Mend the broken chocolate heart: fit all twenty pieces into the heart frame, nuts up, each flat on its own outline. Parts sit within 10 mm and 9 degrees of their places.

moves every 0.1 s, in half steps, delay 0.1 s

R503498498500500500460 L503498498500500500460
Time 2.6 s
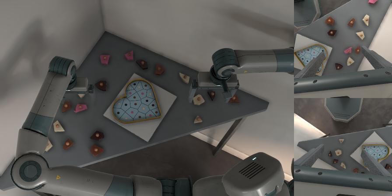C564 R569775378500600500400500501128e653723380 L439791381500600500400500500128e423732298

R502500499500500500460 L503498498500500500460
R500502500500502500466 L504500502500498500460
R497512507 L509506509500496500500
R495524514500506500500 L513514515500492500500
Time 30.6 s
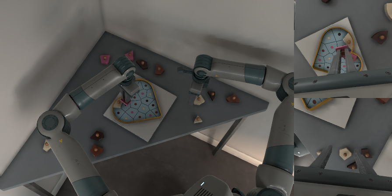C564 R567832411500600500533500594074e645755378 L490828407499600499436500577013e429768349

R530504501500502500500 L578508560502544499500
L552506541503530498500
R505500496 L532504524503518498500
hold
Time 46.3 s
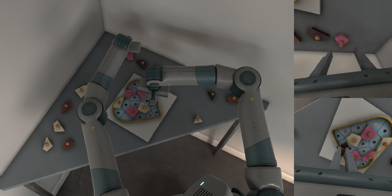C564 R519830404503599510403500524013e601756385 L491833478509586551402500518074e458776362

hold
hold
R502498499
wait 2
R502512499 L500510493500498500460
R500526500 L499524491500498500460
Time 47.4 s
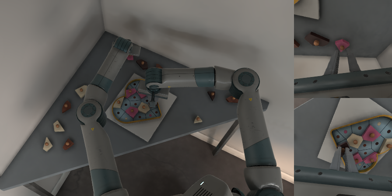C564 R519836405503599510403500524013e601759386 L490839477509586550402500518025e457779362

R502516496 L502508496
R502512496 L502502496500500500485
hold
L500498497500500500496
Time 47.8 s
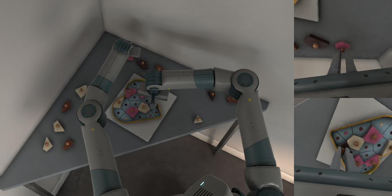C564 R519839404503599510403500524013e601761386 L491841477509586551402500518013e457781362

hold
R502498499500500500513 L500498497500500500496
hold
hold
hold
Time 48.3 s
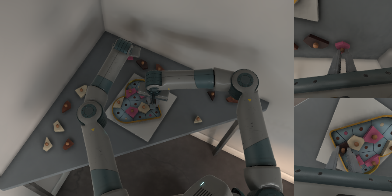C564 R519839404503599510403500524026e601761386 L491841477509586550402500518013e457781362

R500496497 L502496496
R500480497 L502484496
R502464499 L501468494
R506458498501502502500 L502452489500502500500
R514464499501506502500 L506446481500506500500
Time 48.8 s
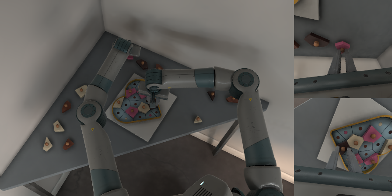C564 R519836404503599510403500524026e601760386 L491838477509586550402500518013e457780362

R531476502500518500500 L512448462500516500500e461476486
R550484508500530500540e537494500 L520454442500528500500
R574492513500544500540e554496500 L526464412500542500500
R593494517500554500539e570492499 L535470388499552498500
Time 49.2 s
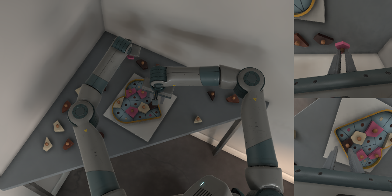C564 R525832405504599510406500535050e605758385 L493830471514586550404499528013e450776360

R609498518500564500500 L543480368499562498500
R618498521500568500500 L546488358499566498500
R621498521500572500500 L548494354499570498500
R621500521500572500500 L548498352499570498500
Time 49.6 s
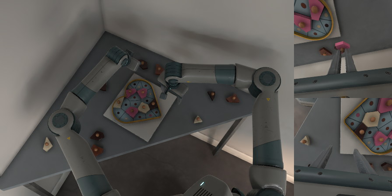C564 R543831409507599508425499566074e619756385 L499827450530586542419499559013e433776351

R621498521500572500500 L548498352499570498500
R623498520499572498500 L548498352497570500500
R623498520499572498500e586500475 L548498352498570501500e467514472
R621500521500572500500e582500473 L547498353498570501500e474512477
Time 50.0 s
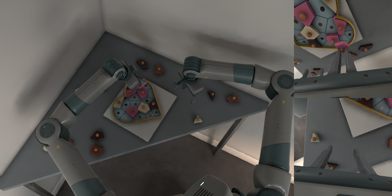C564 R563831413509599505459500591074e635756382 L507827425544586527448499586013e423780344

R618502521500570500500e578502471 L545500357499568498500e482512481
R611504521500566500500 L542504364499566498500e489518488
R596506517500556500500 L536506383499556498500e495516494
R577508511500544500500 L530508405497546500500e498512497
